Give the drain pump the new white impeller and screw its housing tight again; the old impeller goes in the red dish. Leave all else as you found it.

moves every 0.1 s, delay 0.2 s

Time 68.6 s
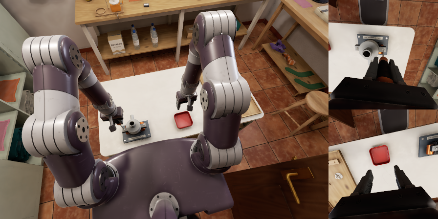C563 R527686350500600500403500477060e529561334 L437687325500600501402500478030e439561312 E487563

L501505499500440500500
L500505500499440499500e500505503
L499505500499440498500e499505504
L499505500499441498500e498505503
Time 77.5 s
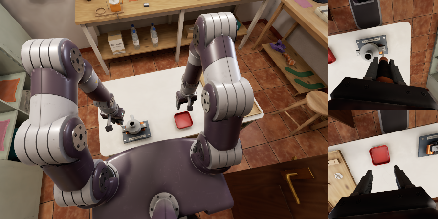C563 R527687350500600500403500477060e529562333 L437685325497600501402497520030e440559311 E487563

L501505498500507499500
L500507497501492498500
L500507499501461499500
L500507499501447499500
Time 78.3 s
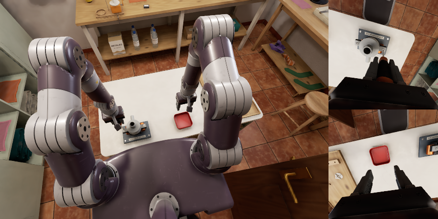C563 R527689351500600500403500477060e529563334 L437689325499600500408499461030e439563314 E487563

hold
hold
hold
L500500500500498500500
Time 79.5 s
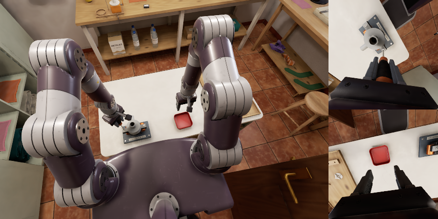C563 R527690350500600500403500477060e529564334 L437690325499600501465500406030e439564313 E487563

L500503500501444500500
L499503500502444499500
L499503500502444499500
L499502500501448499500
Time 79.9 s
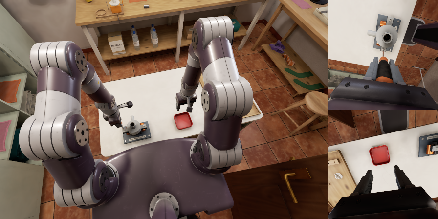C563 R527690350500600500403500477060e529564334 L438690325498600500537501407030e440564311 E487563

L499496500501467500500
L499489500
L497482500
L494479498
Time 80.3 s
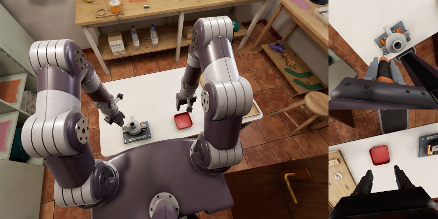C563 R527690350500600500403500477060e529564333 L438690325498600500587501451030e440563312 E487563

L493483497
L496492497
hold
hold
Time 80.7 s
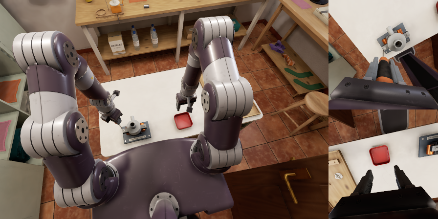C563 R527689350500600500403500477060e529564333 L435682325498600501588502453030e439556309 E487563

hold
hold
hold
R500499499
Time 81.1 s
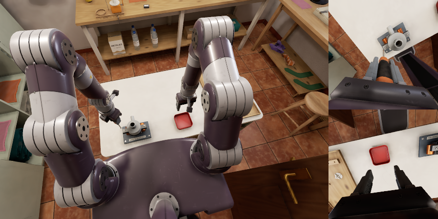C563 R527690350500600500403500477060e529564333 L435682325498600500588502453030e438556309 E487563

L497499502501499500500
L491497506503499500500
L487495509505500501500
L485494511506500501500
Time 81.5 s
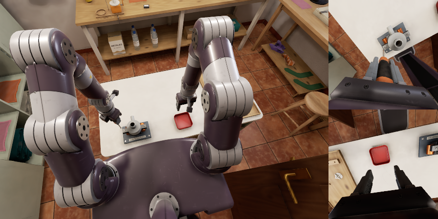C563 R527690350500600500403500477060e529564333 L435682325498600501588502453030e438556310 E487563

L484494511506500501500
L485493512507500500500
L485492511507501500500
L485492510506501499500
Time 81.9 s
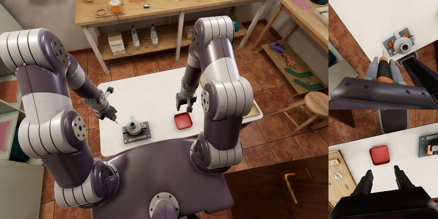C563 R527690350500600500403500477060e529564333 L429680330497600509588507454030e434555308 E487563

L486492508505501498500
L487492506504501497500
L487491503503501496500
L487491500502501496500
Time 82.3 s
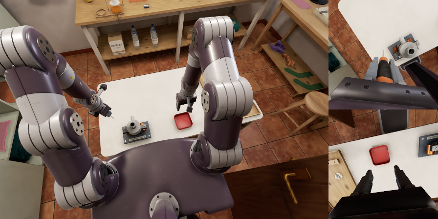C563 R527690350500600500403500477060e529564333 L423677334498598518588510453030e429553306 E487563

L487492496501501496500
L487493492500501497500
R496500498 L487494489498501498500
R488500495 L486495486496501498500
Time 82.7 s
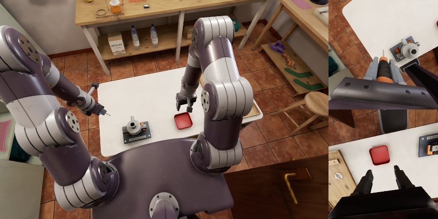C563 R527690350500600500403500477060e529564333 L416673335505597522588506453030e422551301 E487563

R476501492 L485495483495500499500
R462502488 L483495481495500500500
R453503485 L482496479494500501500
R450503483 L481497477494500502500
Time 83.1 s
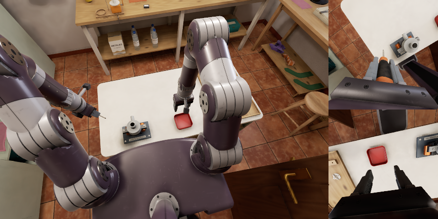C563 R521690348500600500403500477060e524564332 L411671330508598518588502452030e418549298 E487563

R449503484 L481497477493500503500
R450502484 L481496477493499503500
R449503484 L481495478493499504500
R449503484500499500500 L481495479494499505500
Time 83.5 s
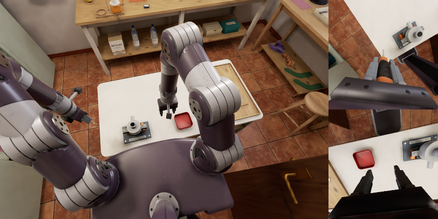C563 R500692342500600500403500477060e508566328 L403670321506599509588499452030e415548294 E487563

R449503484 L486496485495499504500
R448503484 L494498492
R450503485 L500499498
R452503485
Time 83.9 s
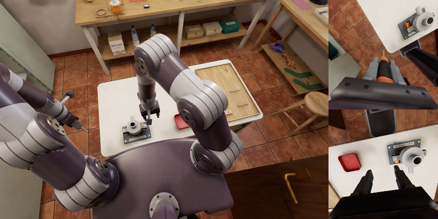C563 R478693336501600500403501476060e493569320 L394668313500600500589500454030e413547291 E487563

R459502487
R469501490
R482500494
hold
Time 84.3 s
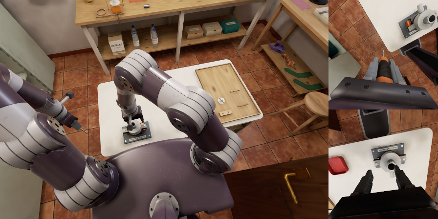C563 R458695329501600500403501476060e482574312 L394668313500600499589500454030e413547291 E487563

hold
hold
hold
hold
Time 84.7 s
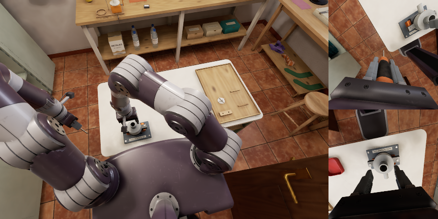C563 R453695328501600500403501476060e480575311 L394668313500600500589500454030e413547291 E487563

L502499499
hold
L503498499
L502498499
hold
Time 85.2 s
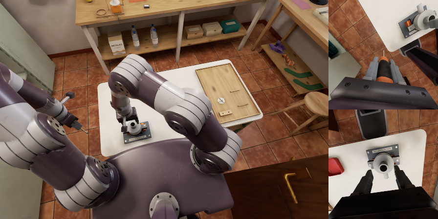C563 R453695328500600500403500476060e480575311 L395668313500600500589500454030e413547291 E487563

R502501500
R501509501
R501518503
R500526504
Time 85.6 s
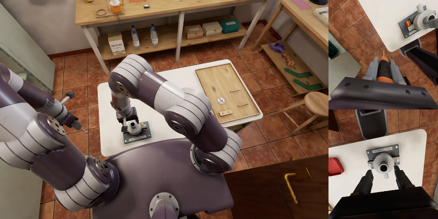C563 R453696329500600500403500476060e480575311 L395668313500600500589500454030e413547291 E487563

R500531503501501500500
R501524501
R501514500
R501506499500500501500
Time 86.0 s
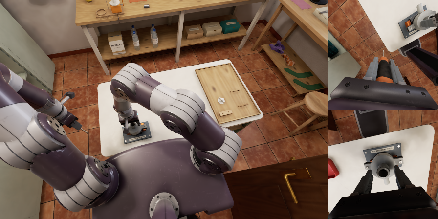C563 R453708330501600500403501476060e477585313 L395668313500600500589500454030e414547291 E487563

R501501499
hold
R501499500500500500460
R501499500500500500460
